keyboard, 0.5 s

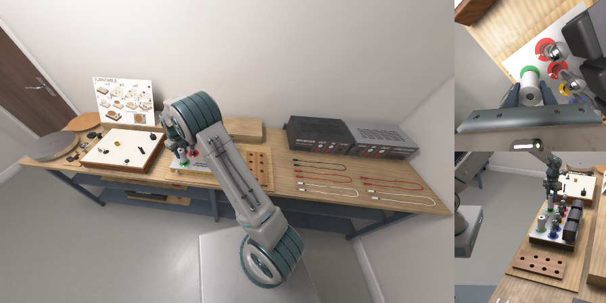R -245 613 537, 0 100 0, 61 0 79, 40. Base. Head -10 48. Camera 759, 0 74 67, 100 0 0

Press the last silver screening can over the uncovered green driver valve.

> d1 f26 x11
